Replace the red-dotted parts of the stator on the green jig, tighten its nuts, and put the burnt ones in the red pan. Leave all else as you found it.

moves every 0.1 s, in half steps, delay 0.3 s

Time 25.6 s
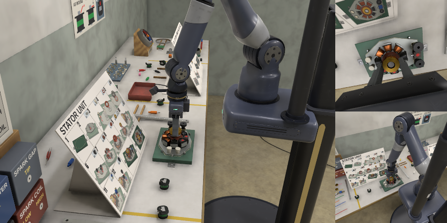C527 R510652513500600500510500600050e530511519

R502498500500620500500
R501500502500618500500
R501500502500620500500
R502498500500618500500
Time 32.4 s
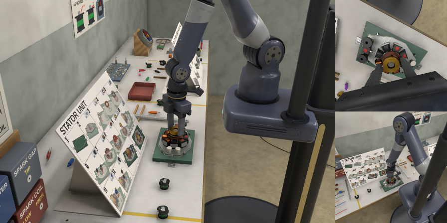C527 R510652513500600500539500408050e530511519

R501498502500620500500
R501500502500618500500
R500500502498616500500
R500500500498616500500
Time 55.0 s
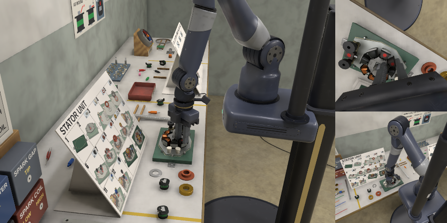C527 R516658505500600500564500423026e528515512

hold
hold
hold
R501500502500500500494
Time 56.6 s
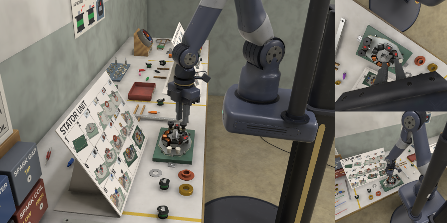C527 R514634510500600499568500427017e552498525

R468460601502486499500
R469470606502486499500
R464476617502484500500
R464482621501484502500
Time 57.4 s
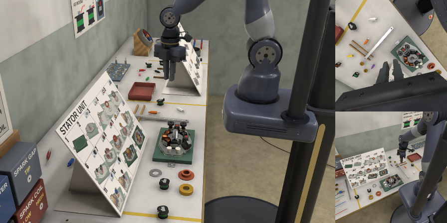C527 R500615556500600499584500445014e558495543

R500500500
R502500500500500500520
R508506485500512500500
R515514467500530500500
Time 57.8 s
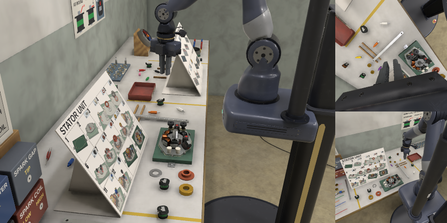C527 R499615559500600500584500446014e557496544

R521528439500552500500
R532538415498572500500
R537544402498582500500
R540546397500588500500
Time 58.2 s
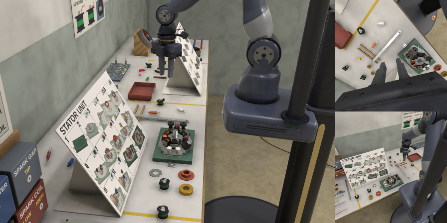C527 R502619552500600500570500429034e557496542

R539548394500592500500
R539548392498592500500
R537546400498588500500
R535546412498580500500
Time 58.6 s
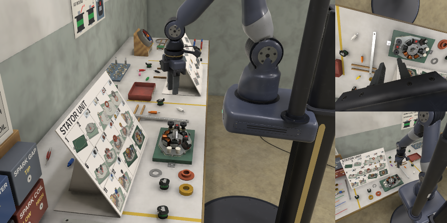C527 R510629530500600501513501401034e553497534

R529546425498572500500
R524546436498570500500
R519552449498564501500
R513556466498556501500
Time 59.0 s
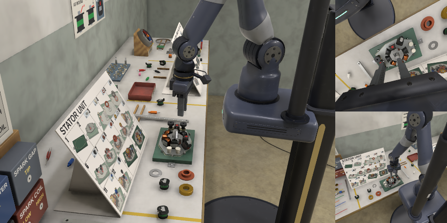C527 R517638512500600501460501409034e546501521

R506550483498536500500
R501540494498514500500
R500524500
hold
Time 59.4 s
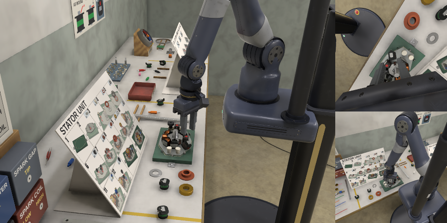C527 R520649502500600501424500435034e537509511

hold
R503508503
R503520503500498500500
R501524502
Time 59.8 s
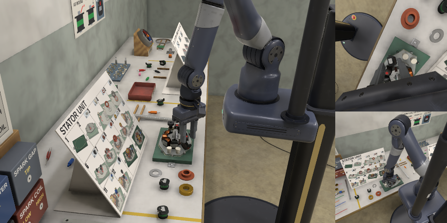C527 R520654501500600500422500437034e534511509

R500518502
R501510502
hold
hold
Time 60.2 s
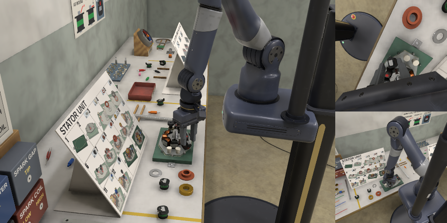C527 R521658502500600500423500437034e530515507

R502498500500500500480
hold
hold
hold
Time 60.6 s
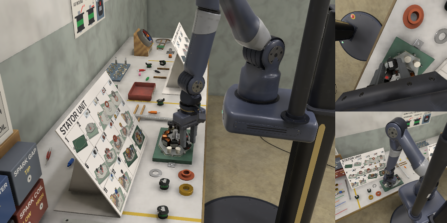C527 R521658502500600500423500437029e530516507

R501500502
hold
R501500502500500500494
hold
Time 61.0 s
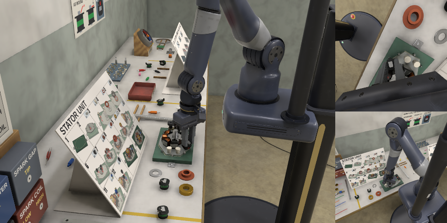C527 R521658502500600500423500437019e530515507

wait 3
R501480502
R501458502
R499446506500502500500
R496444516500506500500
R490448541498510500500
R482460564500514500500
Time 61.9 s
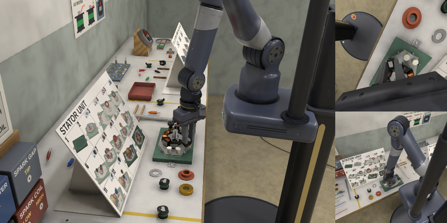C527 R521651502500600500422500437019e536509511

R475474576500516500500
R474484580500514500500
R471490592502514500500
R466494603502516500500
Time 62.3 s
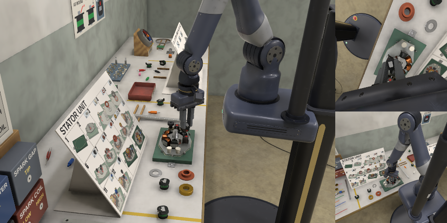C527 R517642514500600499416500445019e542503523

R464498611502518500500
R462500620502518500500
R459500624502518500500
R459500624502518500500
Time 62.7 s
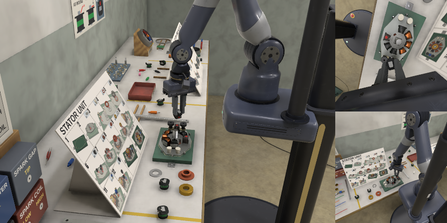C527 R510641535500600499410500455019e540503536

R461500624502518500500
R460500626502518500500
R461500624502518500500
R462500620502518500500
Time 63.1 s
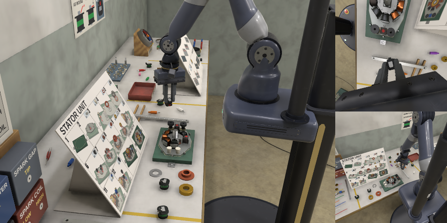C527 R502641558500600499406500466019e537506551

R459498622502520500500
R459498624502520500500
R461500624502518500500
R462500618500516500500
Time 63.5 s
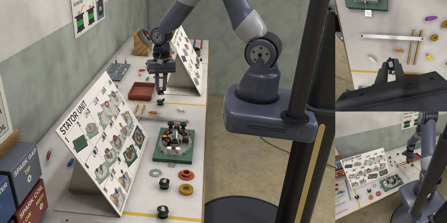C527 R492641588500600499402500482019e534512565

R464500611500516500500
R466500601501516502500
R471504592501516502500
R473508584502516500500
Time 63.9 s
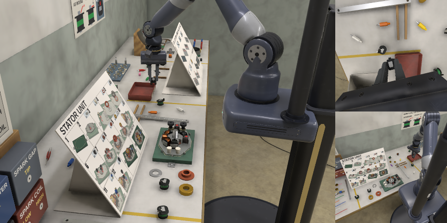C527 R483641614501600499400501495019e531522578

R475518576502514500500
R479524569502514500500
R485532550500512500500
R491534527500508500500
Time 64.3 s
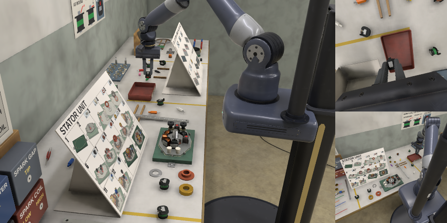C527 R478643631500600500400500506019e528533588

R497522512502506500500
hold
hold
hold
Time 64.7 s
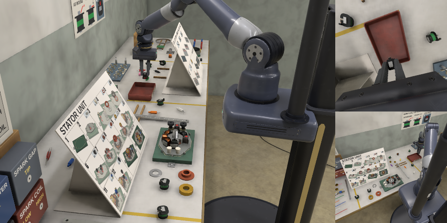C527 R474650641501600499401501514019e525543593

hold
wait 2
R501496496
hold
hold
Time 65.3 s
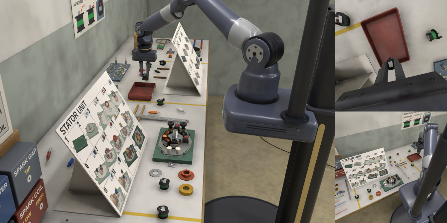C527 R474650641500600500401500515019e525542593

R502498499
hold
R502502499
R497520495
R494542490500498502500
R496548493
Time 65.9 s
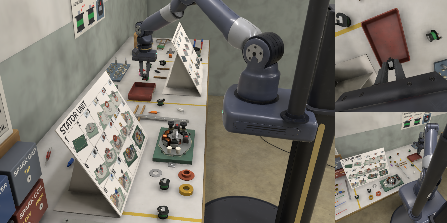C527 R474650640500600500401500515019e525542593

R499542498
R500530500500500500500
R502520499
hold
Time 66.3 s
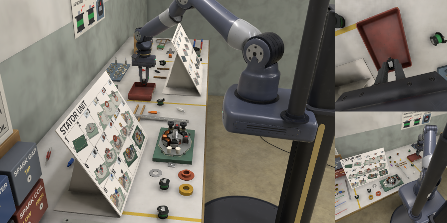C527 R473659639500600500401500514019e523548594

hold
hold
hold
R500498500500500500515
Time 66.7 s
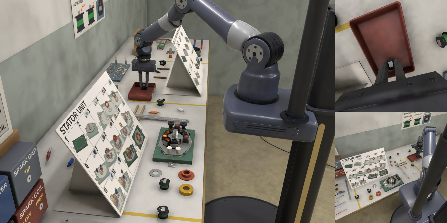C527 R473663639500600500401500514019e522550595

R500498500500500500510
R502498499
hold
hold
hold
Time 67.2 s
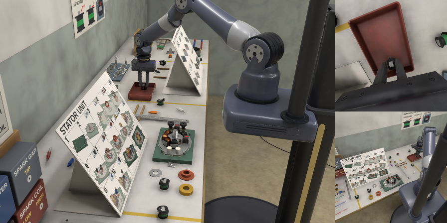C527 R473663639500600500401500514029e522550595

hold
R502478499
R499456496
R489440487
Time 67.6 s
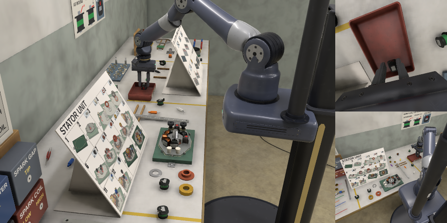C527 R473663639500600500401500514029e522550595

R476438473500502500504
R463448458
R450464444500502500500
R435478430500504500500
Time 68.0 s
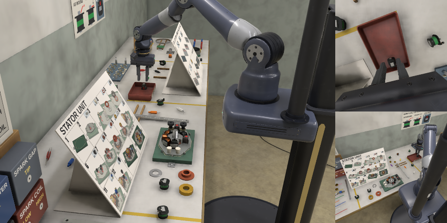C527 R470652636500600500401500514031e523543591

R424486417500504500500
R418494409
R415500411500502500500
R422506416500504500500
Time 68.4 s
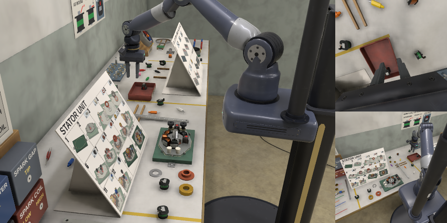C527 R457646622500600500401500517033e517542582

R434512428
R443522438500502502500
R452534447498504501500
R468540465
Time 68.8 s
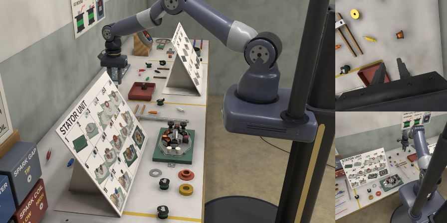C527 R439648604500600501402500519033e508549572

R485538484
R497522495
R500508498
hold
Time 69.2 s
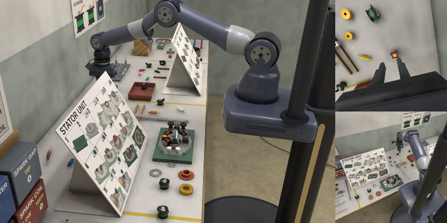C527 R432656596500600500402500521033e503559569

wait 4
R501498502
hold
hold
hold
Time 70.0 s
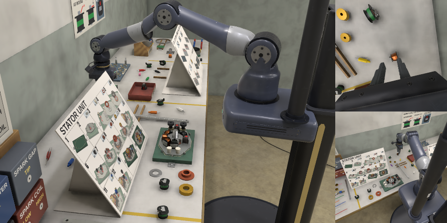C527 R431657596500600500402500521033e502560569

R492508500502494500500
R482520498502490500500
R486526497
R496522499500498500500
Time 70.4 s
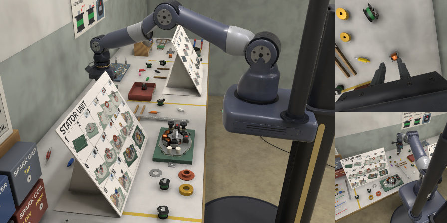C527 R430658596500600500402500518033e502561569

R502512500
hold
R502500500
R500500500500500500481
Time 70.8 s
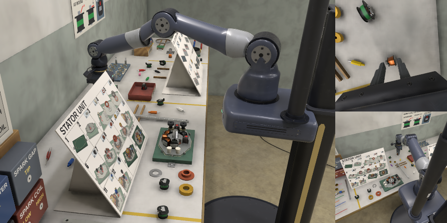C527 R429663596500600500401500516033e501567569

hold
R502498499
hold
hold
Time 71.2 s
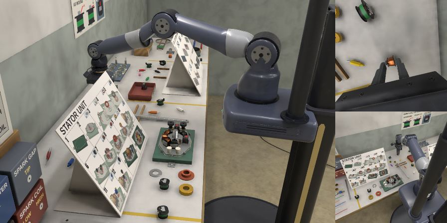C527 R428663596500600500401500516019e500568569

hold
R502472500500492500494
R504444499500482500500
R510426492500468502500
R520424484500458500500
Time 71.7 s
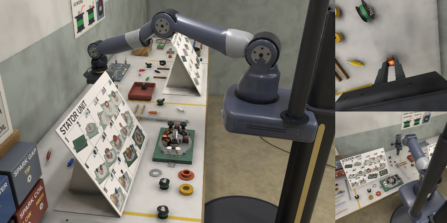C527 R429661596500600500401500513019e501566569

R538434472500452500500
R551452459500450500500
R539474469500468500500
R515492489
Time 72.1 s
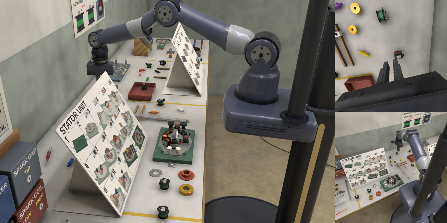C527 R431647593500600500401500489013e505549566

hold
hold
R500500502498526500523
R495504505498556500500
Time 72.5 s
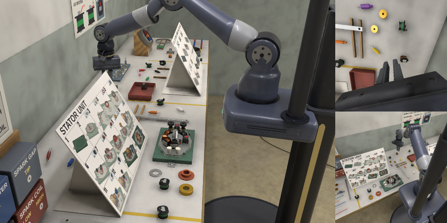C527 R437643588499600500404500470013e508542564

R490506506496580499500
R488508507496596501500
R485510509496602501500
R485510509496606501500
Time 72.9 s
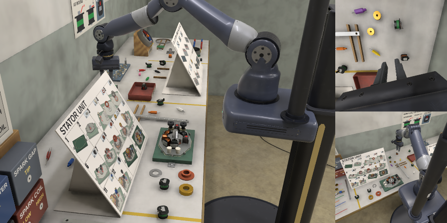C527 R436643589500600499400500498031e507544565

R485510509495604503500
R483512510497604503500
R481520512497598503500
R476526513499584504500
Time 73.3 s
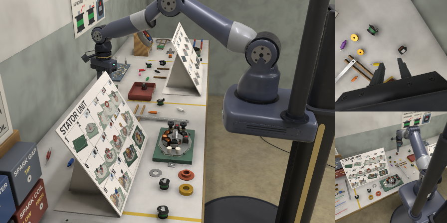C527 R432646591497600497434500575036e505548567

R476532515500566502500
R476534513500544500500
R479534511500528500500
R483526508500518502500
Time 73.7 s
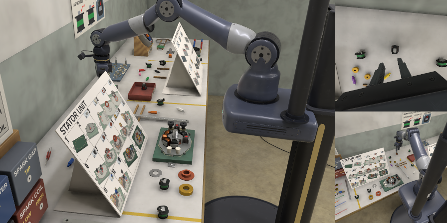C527 R428651593493600499487500599036e503556568

R493514504500510502500
R498502501
R500500500502500500500
R502498500
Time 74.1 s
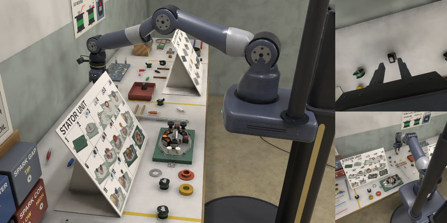C527 R424658596493600500508501600036e501565569

hold
hold
R500510500
R500522500500498500500
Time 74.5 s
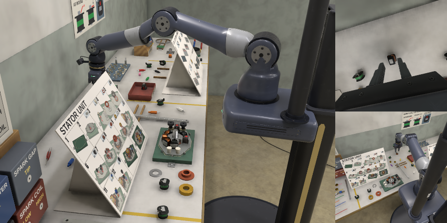C527 R423658596493600501508500600036e501565568

R500526500
R500520500
R502518500
R502516500
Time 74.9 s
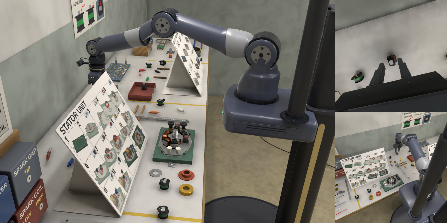C527 R423662596493600501507500600036e500569568

R502510500
hold
hold
R502498499500500500478
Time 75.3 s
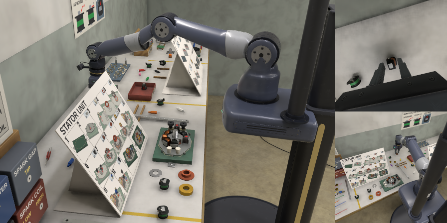C527 R423665596493600501507500600036e500572569

hold
R502498500
hold
hold
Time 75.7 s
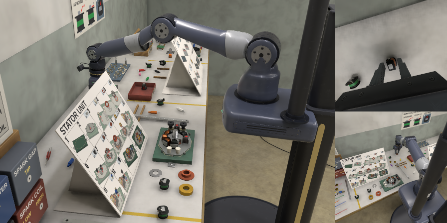C527 R423665596493600501507500600022e500572569

hold
R504480499500500500495
R507464498
R513456499500496502500
